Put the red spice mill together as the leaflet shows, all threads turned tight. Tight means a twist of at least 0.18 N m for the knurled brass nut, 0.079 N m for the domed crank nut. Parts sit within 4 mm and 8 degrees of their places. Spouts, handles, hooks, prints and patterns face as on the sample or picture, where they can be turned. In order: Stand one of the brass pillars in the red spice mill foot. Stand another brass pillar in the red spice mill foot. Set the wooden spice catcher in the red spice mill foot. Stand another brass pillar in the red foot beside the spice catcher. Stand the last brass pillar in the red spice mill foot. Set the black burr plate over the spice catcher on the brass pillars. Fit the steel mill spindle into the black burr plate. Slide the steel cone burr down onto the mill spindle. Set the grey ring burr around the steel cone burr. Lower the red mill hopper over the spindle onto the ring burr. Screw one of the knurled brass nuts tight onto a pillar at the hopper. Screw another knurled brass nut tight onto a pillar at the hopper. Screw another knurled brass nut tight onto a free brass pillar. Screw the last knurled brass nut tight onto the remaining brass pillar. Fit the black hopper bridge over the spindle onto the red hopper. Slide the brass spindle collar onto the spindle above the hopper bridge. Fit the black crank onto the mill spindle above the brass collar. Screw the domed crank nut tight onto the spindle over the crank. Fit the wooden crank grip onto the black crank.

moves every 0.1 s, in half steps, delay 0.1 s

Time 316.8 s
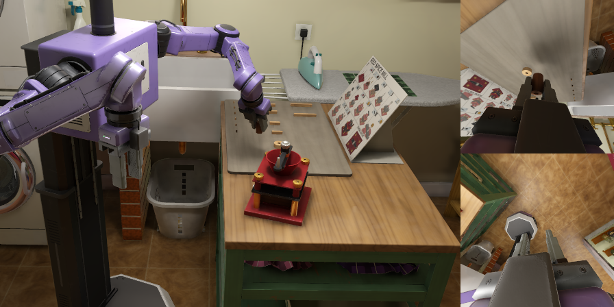C529 R455638470500600500448500415036e381621464 L534683632525588541416499554025e503628692

L479446366500518500500e560434382
L482446365500518500500
L488446364500518500500e533432375
L493444363500518500500
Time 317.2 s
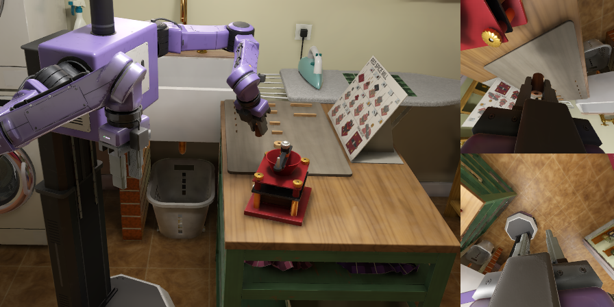C529 R455638470500600500448500415036e380621464 L531673607530587538423499563025e515618670

L500444363500518500500
L506444362500518500500
L509446361500518500500
L512446361500518500500
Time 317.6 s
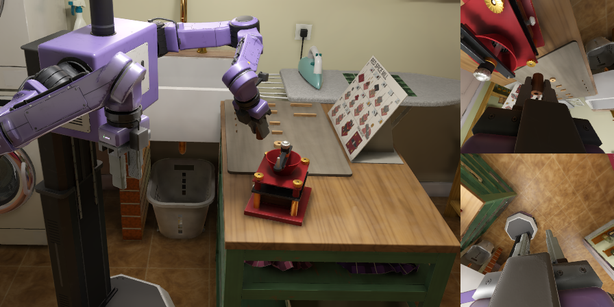C529 R455638470500600500448500415036e381621464 L531663582534587536430498571025e517608646

L514446360498520499500
L514448367498518499500
L514454379498518499500e452488393
L513466402498514499500e454496411
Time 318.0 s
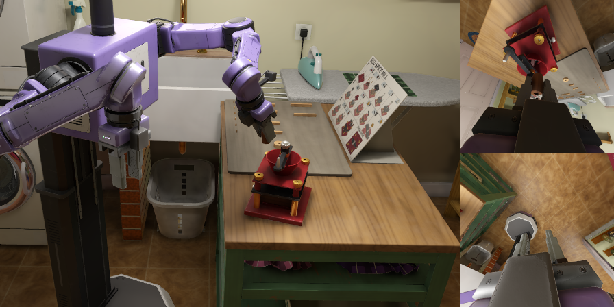C529 R455638470500600500448500415036e381621464 L533653556537587533438497579025e511604622

L512484428498510499500
L509500458498506499500
L507512483
L504516498
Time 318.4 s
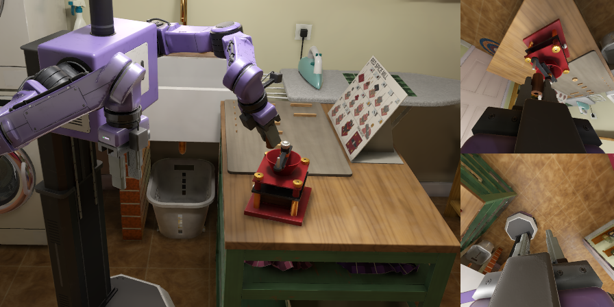C529 R455638470500600500448500415036e381621464 L535649541540587530444497583025e504604608

L503512502
L502508501499500502500
hold
hold
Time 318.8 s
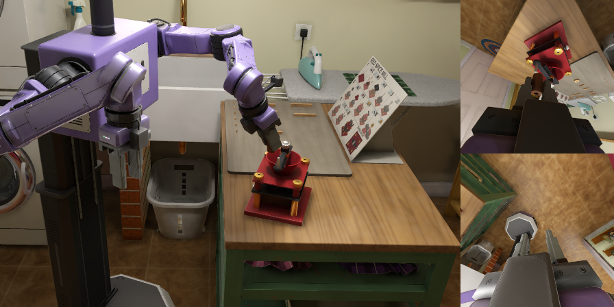C529 R455638470500600500448500415036e381621464 L535651541540587529444498583025e504606608

hold
hold
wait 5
L513502506
L524504511501500498500
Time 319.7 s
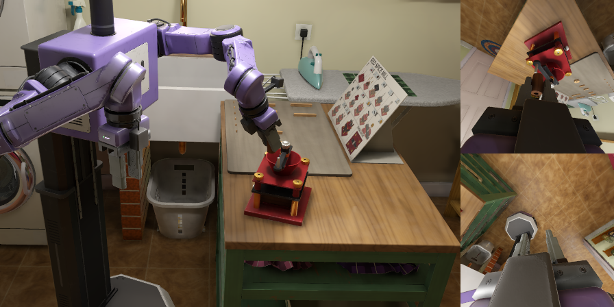C529 R455638470500600500448500415036e381621464 L535651541540587529444498583025e504606608

L530508513
L525514512
L516518508
L507520504
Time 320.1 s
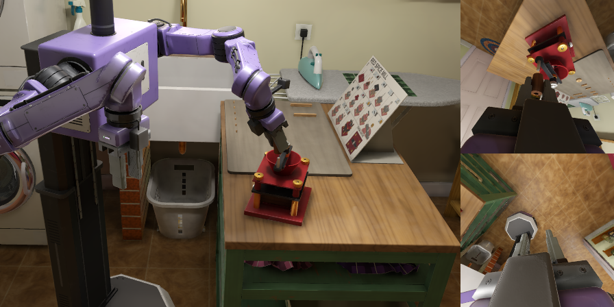C529 R455638470500600500448500415036e381621464 L540653543540587530444498583025e505607609

L502518501e504520498
L500516500e503518499
L500516500
L502514501
